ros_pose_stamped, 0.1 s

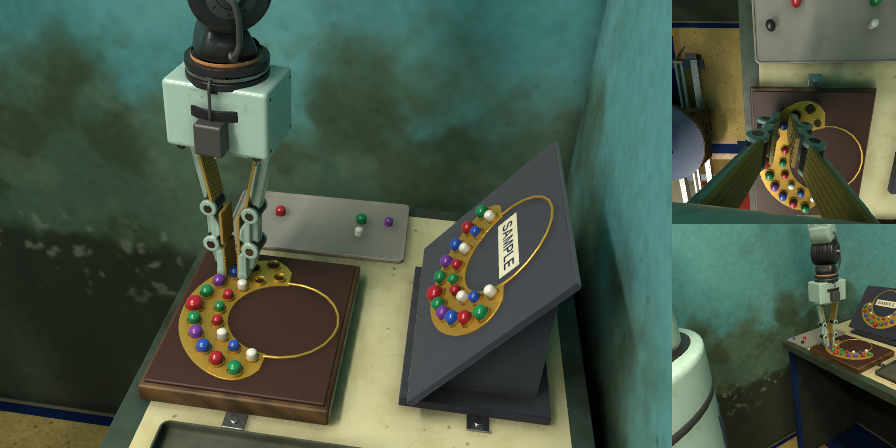R 708 308 55, 0 0 -100, 99 -13 0, 13. Camera 933 -467 639, -11 83 -55, 99 15 3
pose: {position: {x: 0.7080, y: 0.3082, z: 0.0551}, orientation: {x: 0.752, y: 0.660, z: -0.001, w: 0.001}}
gripper: {position: 0.0130}

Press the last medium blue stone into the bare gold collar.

pose: {position: {x: 0.7082, y: 0.3081, z: 0.0497}, orientation: {x: 0.751, y: 0.660, z: 0.001, w: -0.001}}
gripper: {position: 0.0003}
